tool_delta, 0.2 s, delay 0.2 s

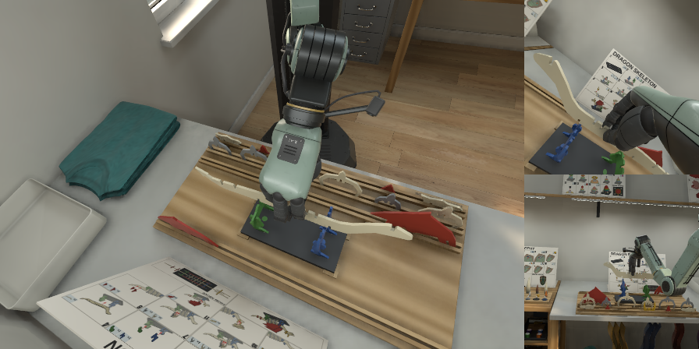R 1 461 216, -4 100 -8, -45 -9 -89, 0, tips 20 46 149, 31 65 151, 8 65 150, -13 51 67. Base. Camera 656, -12 84 53, 99 14 0

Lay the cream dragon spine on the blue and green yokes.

R489490527501499500500t502515495i498491497m499493497r500500500 B500500500
